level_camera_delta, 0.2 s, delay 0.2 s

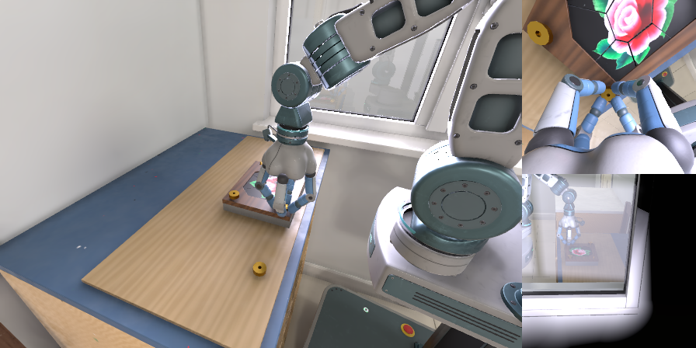R 66 333 426, 0 100 -1, 95 0 -32, 20, tips 0 -21 155, 19 0 156, 0 17 155, -19 0 156. Base. Camera 393, 2 51 86, 100 -4 0

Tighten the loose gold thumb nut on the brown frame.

R499500502500495500499t500499500i501500500m500501500r499500500 B500500500
